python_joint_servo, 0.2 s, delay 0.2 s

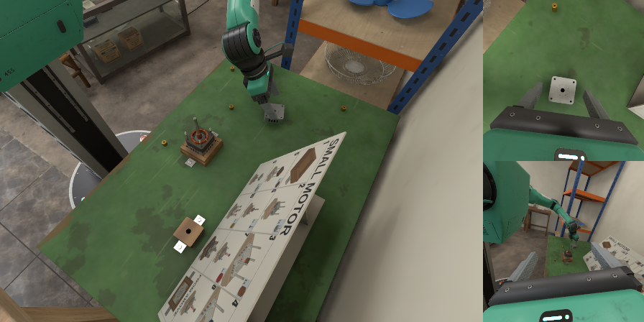R joints -26 48 44 133 -37 75 -82, 323 -308 329, 14 99 -7, 90 -10 42, 110. L joints 81 55 -103 112 -132 72 93, 596 311 56, 43 18 -89, 41 -91 1, 84. Torso joints 637. Base. Camera 795 -177 617, -27 42 -87, 84 54 0
right.servo_j([-0.453, 0.846, 0.765, 2.313, -0.647, 1.316, -1.424])
right.gripper.move(0.110)
left.servo_j([1.406, 0.965, -1.794, 1.962, -2.310, 1.255, 1.618])
left.gripper.move(0.084)
torso.move(0.637)
base.move(0.000, 0.000, 0.000)

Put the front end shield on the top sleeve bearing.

left.servo_j([1.394, 0.965, -1.797, 1.953, -2.325, 1.243, 1.618])
